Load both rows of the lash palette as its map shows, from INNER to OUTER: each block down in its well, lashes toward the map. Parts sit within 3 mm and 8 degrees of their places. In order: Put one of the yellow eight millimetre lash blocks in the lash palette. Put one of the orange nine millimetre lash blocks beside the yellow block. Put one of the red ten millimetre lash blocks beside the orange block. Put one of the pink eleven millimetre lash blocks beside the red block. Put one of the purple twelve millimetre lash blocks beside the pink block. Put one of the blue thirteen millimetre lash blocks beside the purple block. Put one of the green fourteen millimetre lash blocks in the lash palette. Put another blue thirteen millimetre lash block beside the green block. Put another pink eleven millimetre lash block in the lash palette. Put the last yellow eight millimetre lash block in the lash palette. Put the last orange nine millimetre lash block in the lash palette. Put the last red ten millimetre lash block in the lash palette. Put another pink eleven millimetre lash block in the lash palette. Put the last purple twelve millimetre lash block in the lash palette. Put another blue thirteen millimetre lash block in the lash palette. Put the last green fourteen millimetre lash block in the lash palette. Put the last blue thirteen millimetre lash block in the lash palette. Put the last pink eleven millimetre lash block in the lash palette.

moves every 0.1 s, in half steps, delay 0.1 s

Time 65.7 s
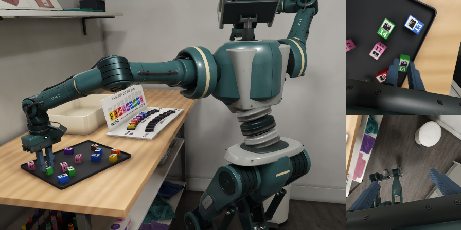C516 R583544667501600500588499548110e645489625 L390610488500600500448500414019e457531470

L520452527500522500500
L536462556500542500500e518492486
L552474584500562500500
L564482603500576500500
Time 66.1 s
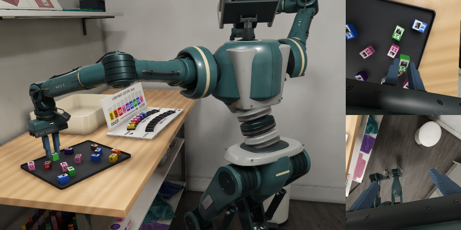C516 R583544667501600500588499548110e645489625 L395601497500600500430500428019e461528467

L572488613500582500500
L571490619500586500500
L568492623500586500500
L566492624500586498500e463522528
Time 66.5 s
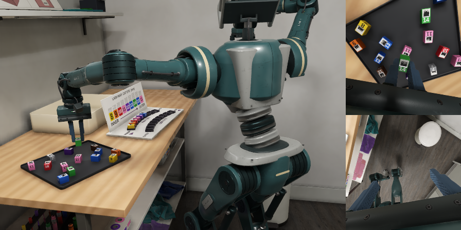C516 R583544667501600500588499548110e645488625 L410599521499600499402499481019e461527467

L566494624500586498500e451532542
L562494623502586499500e444540557
L559496625502586500500
L557498626502586500500
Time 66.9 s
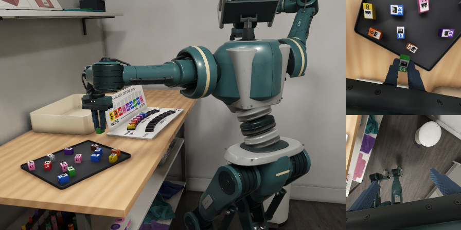C516 R583544667501600500588499548110e645488625 L423597548500600500410500543019e451534476

L556498628500586500500
L552500629500584500500
L550502631500584500500
L548502630500586500500
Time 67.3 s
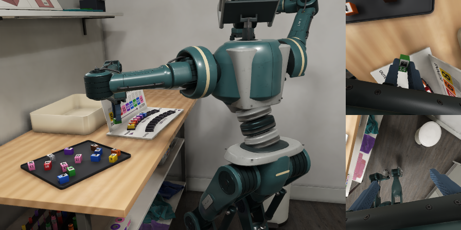C516 R583544667501600500588499548110e645488625 L435597575500600500453500588019e439544497

L547502632502586500500
L545504634502586500500
L543508633500582500500e506520641
L541508635500570500500
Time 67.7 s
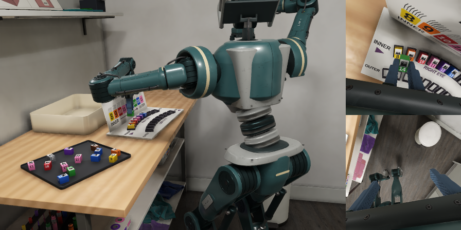C516 R583544667501600500588499548110e645488625 L445598603500600499514501599019e434553526

L538510636502556500500
L534516635502534500500
L531522632502516500500
L527524615
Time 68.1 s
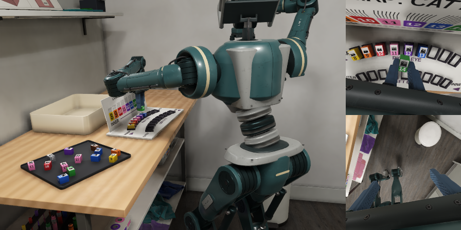C516 R583544667501600500588499548110e645488625 L453601631500600499547501589019e441555555

L521524593
L511518560
L503512531
L498506510
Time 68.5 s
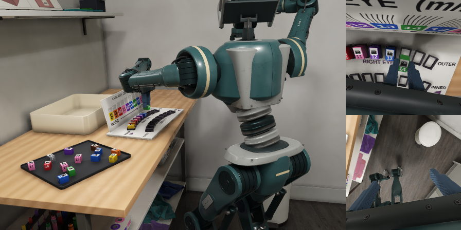C516 R583544667501600500588499548110e645488625 L457605648500600499548501588019e452556573

L500502502
hold
hold
L498512500
L497522497
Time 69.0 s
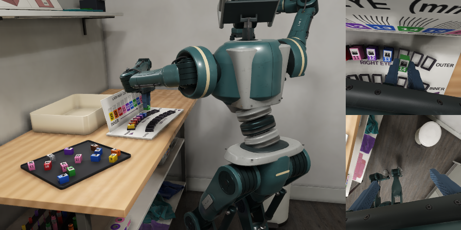C516 R583544667501600500588499548110e645488625 L457606649500600500547500588019e453556574

L499526498
L498524500
L500520500
L500516500
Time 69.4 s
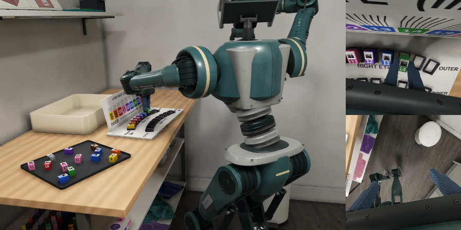C516 R583544667501600500588499548110e645488625 L457610649500600500547500588019e453558574

L500512500
L500510500
hold
hold
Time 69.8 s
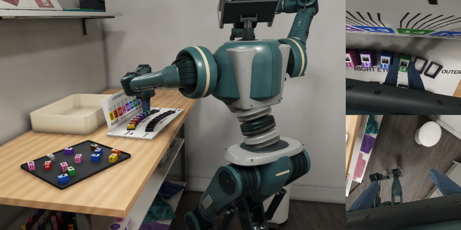C516 R583544667501600500588499548110e645488625 L457613649500600500547500588019e453559574

L500502500500500500510
L500502500500500500506
hold
hold
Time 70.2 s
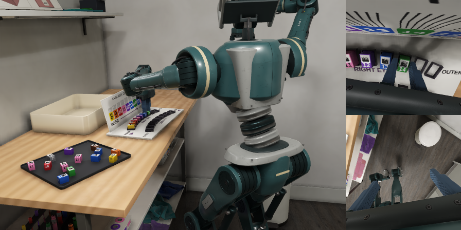C516 R583544667501600500588499548110e645488625 L457614649500600500547500588025e454560574

L500496500e497492497
L500492500
L500480500
L500464498
L498454483
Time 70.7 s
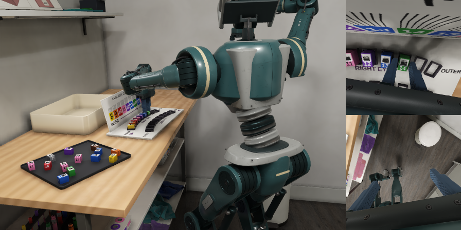C516 R583544667501600500588499548110e645489625 L457612649500600500547500588025e453558574

L493456459
L488468427500500500506
L481484395500498500500
L476496373498488500500e443502384
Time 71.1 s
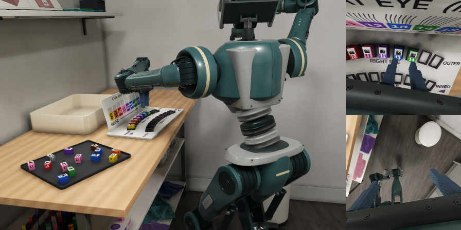C516 R583544667501600500588499548110e645489625 L456603640499600500547500588031e447556566

L472500362496474499500e450496371
L471502358494454499500
L468502357494434501500
L465502358493422503500
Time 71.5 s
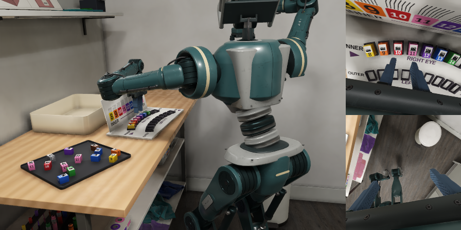C516 R583544667501600500588499548110e645489625 L450602613499600499530501595031e436556540

L463502358491416504500
L461502359491414504500
L458502361493414504500
L454500362492414506500
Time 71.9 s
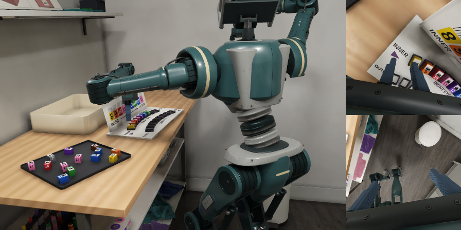C516 R583544667501600500588499548110e645489625 L442602583499600493472506596031e435551512

L454500362492416508500
L452504364493416511500
L449510365493416511500
L452514378493424511500e555456424
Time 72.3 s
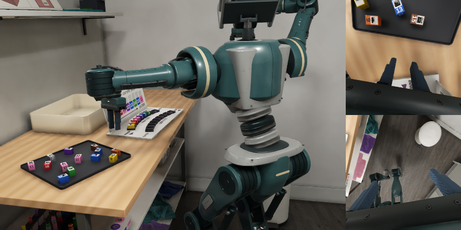C516 R583544667501600500588499548110e645489625 L432603554498599488421506561031e443539487

L456518397494436509500
L468518427496454507500
L481512457497474505500
L492504482499488504500
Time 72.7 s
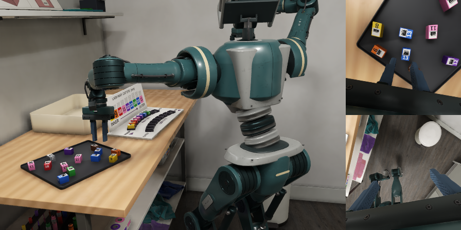C516 R583544667501600500588499548110e645489625 L423606532498599484402501518031e453531475

L497502495
hold
hold
hold
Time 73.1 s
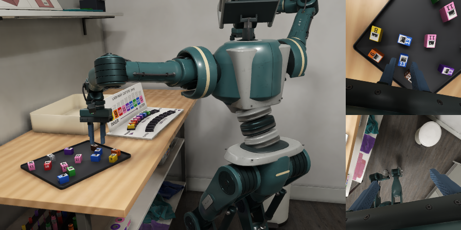C516 R583544667501600500588499548110e645489625 L422607529497599483401500513031e454530474

L500514502
L500530502
L498534501
L500528502
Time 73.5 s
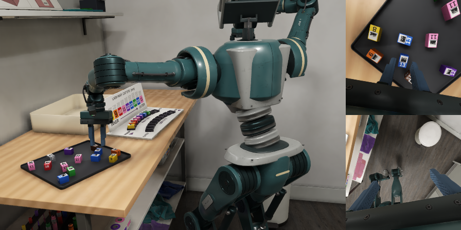C516 R583544667501600500588499548110e645489625 L422610530497599483401500513031e453531475

L500520500
L500514500
hold
L500502500
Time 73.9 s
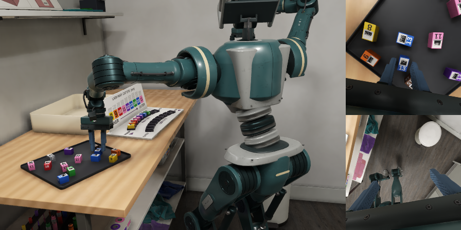C516 R583544667501600500588499548110e645489625 L422614530497599483401500513031e452531476

hold
L500500500500500500485
hold
hold
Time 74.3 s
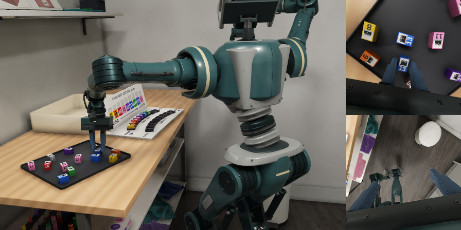C516 R583544667501600500588499548110e645489625 L422615530497599483401500513023e452531476

hold
hold
L500500500500500500496
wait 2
L500496500
L500488500
L500470500
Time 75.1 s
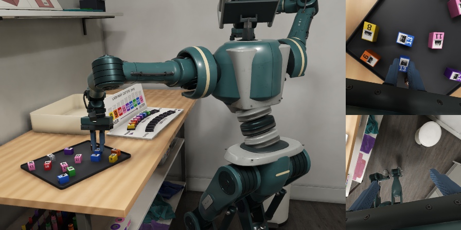C516 R583544667501600500588499548110e645489625 L422614530497599483401500513019e452531476

L501456502500502498500
L505450515500510498500
L511454533502522499500
L520470566503540497500
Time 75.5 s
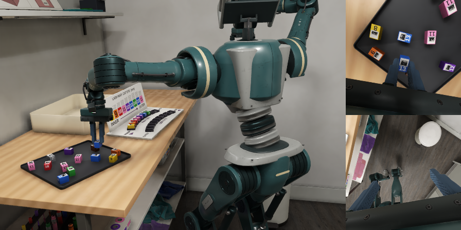C516 R583544667501600500588499548110e645489625 L422605532497599484402500518019e453530475

L529486597505558495500
L536496621505572495500
L540498630507580496500
L541500635507584497500
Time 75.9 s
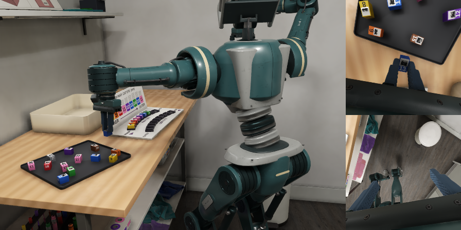C516 R583544667501600500588499548110e645489625 L429602553495599489419502559019e445537484

L540500637506584499500
L542500637506582501500e464550619
L542500637503582503500e474542621
L542498637503584505500e485538626
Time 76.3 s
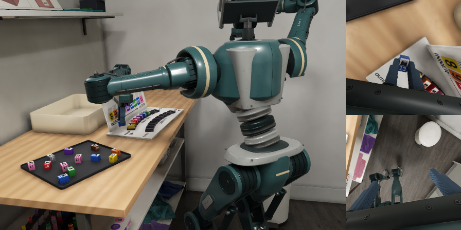C516 R583544667501600500588499548110e645488625 L438602582491600497468500595019e436549506

L542500637503584505500e496532624
L543500635503582507500e506524623
L542498637503578507500e517514623
L542500637503564507500e527508623
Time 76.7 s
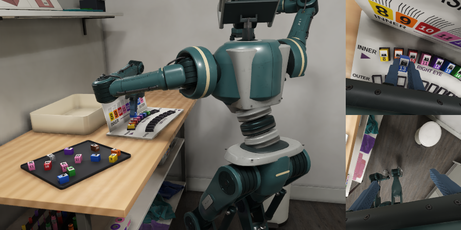C516 R583544667501600500588499548110e645489625 L447602611488599505528499596019e435555533

L541500635501546506500e539502626
L541506633501526504500e550502622
L542510631501512502500e561498617
L537514615
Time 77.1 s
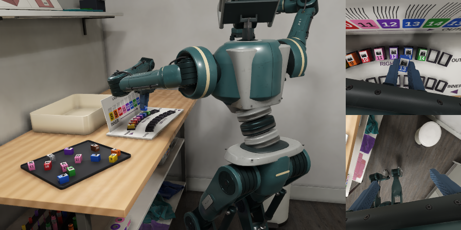C516 R583544667501600500588499548110e645489625 L456603639486599508555501584019e443556560

L530514593
L517512557
L508508528
L500504510
